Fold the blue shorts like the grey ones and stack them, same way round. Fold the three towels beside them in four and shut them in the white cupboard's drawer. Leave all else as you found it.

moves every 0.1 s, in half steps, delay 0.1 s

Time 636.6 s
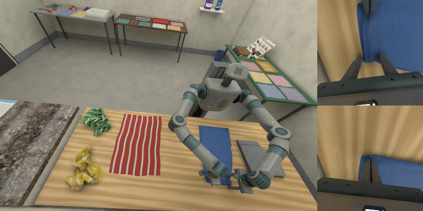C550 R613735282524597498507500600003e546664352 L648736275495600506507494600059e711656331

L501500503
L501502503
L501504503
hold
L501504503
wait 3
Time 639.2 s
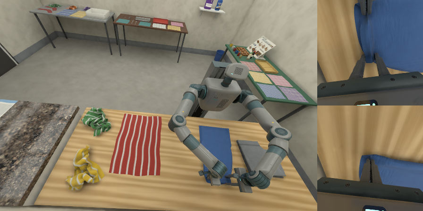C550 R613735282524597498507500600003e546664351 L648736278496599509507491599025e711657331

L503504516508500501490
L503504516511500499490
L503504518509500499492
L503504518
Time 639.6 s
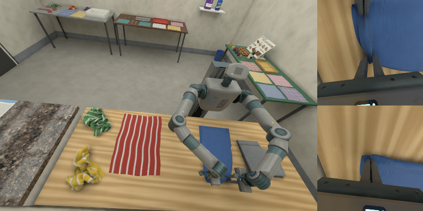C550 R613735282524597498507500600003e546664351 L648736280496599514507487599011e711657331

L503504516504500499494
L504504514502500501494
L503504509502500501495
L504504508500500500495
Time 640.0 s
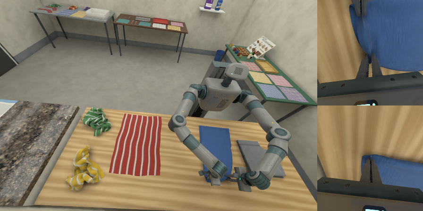C550 R613735282524597499507500600003e546664351 L648736281496599516507485599010e711658331

L503506505500502500495
hold
hold
hold
R502498501499500502510 L503502505499500502500
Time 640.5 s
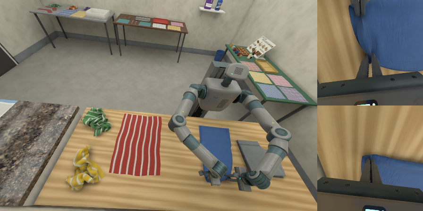C550 R613735282524597498507500600003e546664351 L648736282496599515508485599010e711658331

R501496498499500502513 L503500505496498505500
R502492494501500504500 L503498505494498511500
R502488492500500506519 L503496503491496514500
R501482490501500509500 L503496503491496516500
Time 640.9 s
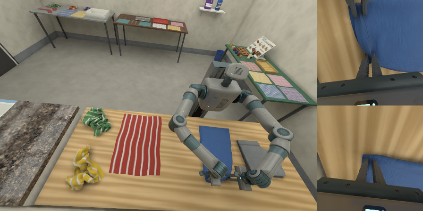C550 R613735281522597499507500600030e547664351 L648736282492599513507487599010e714657331

R498478487505500512523 L503498503490498518500
R496472486506500515500 L503498503492498518500
R494472485509500518504 L501498503492498518500
R493478489508500520500 L501498503494498517500
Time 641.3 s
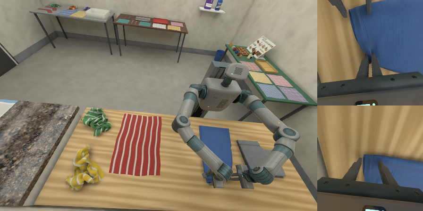C550 R613732279516599501507498600062e552662349 L648736282483598508507493600010e723656331

R494486494507500517500 L501500503495500515500
R494498498504500514500 L501500503
R494506500503500511500 L501502503498500508500
hold
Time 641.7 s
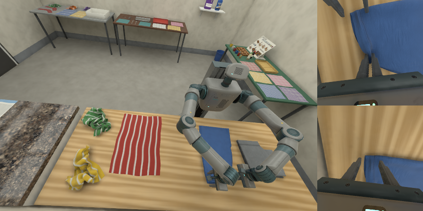C550 R612730278508600505507495600062e559659346 L648735282476597506507496600010e730657332

hold
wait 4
R499500502
hold
hold
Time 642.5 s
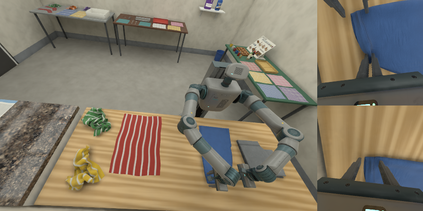C550 R611731278505600505507494600062e560659345 L648735282474597505507497600010e731657332

R503502503
R507506504
R511512504
R513516504500498500500
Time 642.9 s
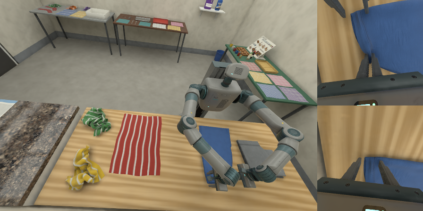C550 R611732278505600505507494600062e560659345 L648735282474597505507497600010e731657332

R509518505
R505518504
R503516503
R501514503
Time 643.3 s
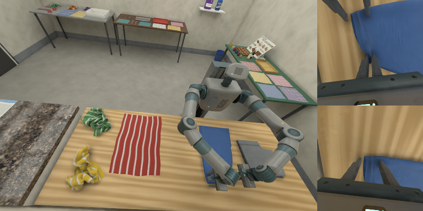C550 R613734278505600506507494600062e561661345 L648735282474597505507497600010e731657332

hold
hold
R500500500500500500497
hold
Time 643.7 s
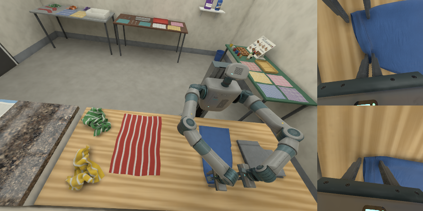C550 R613736278505600506506494600062e561662345 L648735282474597505507497600010e731657332

hold
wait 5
R501500503
R501504503
hold
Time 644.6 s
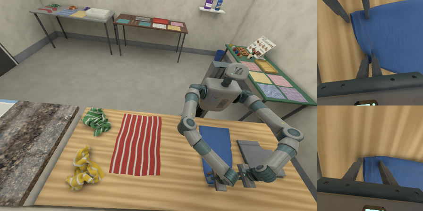C550 R613736278505600506507494600059e561662345 L648735282474597505507497600010e731657332

R501504503
R501504503
hold
R501506503
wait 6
R501506503500500500493
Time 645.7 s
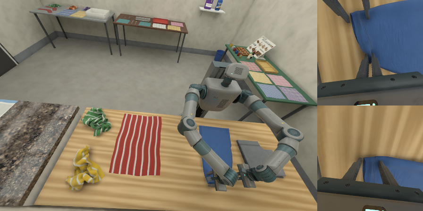C550 R613737278505600506507494600059e561662345 L648735282474597505507497600010e731657332

R502506507
R501504511501500498490
R502504513503500499500
R500506513503500499490
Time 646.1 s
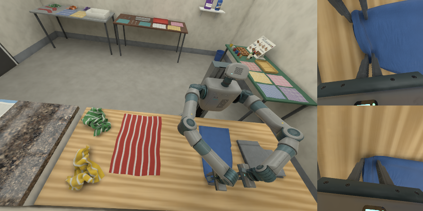C550 R613737279505600507506493600042e561662345 L648735282474597505507497600010e731657332

R501504515504500499490
R501504515504500499490
R501504517506500500500
R501506517508500501493
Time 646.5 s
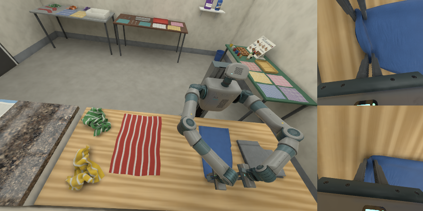C550 R613737281506599509506491599023e561662345 L648735282474597505507497600010e731657332

R501504517511500499500
R501504517511500499492
R501504517
R501506517504500499495
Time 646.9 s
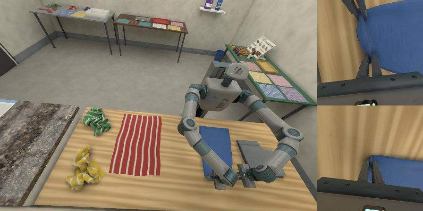C550 R613736283506599514506486599010e561663344 L648735282474597505507497600010e731657332

R502504513502500501495
R501504511
hold
hold
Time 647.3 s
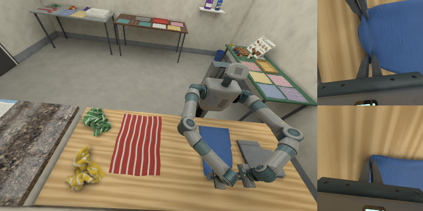C550 R613736284506599515506484599007e561663345 L648735282474597505507497600010e731657332

hold
R500492506494500498500 L501490504499500497500
R499476508487500494500 L500476506496500494500e489478503
R501454511478500491500 L501456511492500491500e487458506
R499432515472500489500 L499436515487500487500e487440513
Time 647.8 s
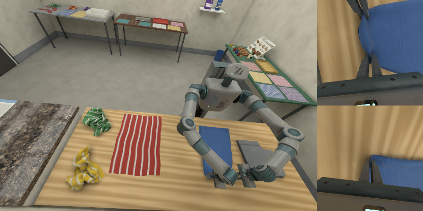C550 R613736285507599513506487599006e559662346 L648735282475597505507497600009e731656332

R501420517470502490500 L500424519485500489500e491436514
R503414518470502490500 L502420520484502491500e496434518
R504414520475500494500 L503418522485502493500e505440518
R503414522480500498500 L503418522486500498500e512442521
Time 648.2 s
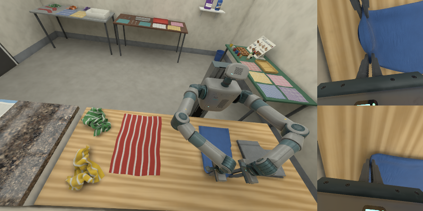C550 R613725287512599497507502600006e548655352 L648724284481598497507504600009e731646334

R502416526484500499500 L505418525485500499500
R501416528485500499500 L504416527487500502500
R503416530485500499500 L503416530487500502500
R503416530485500501500 L503414530485500501500
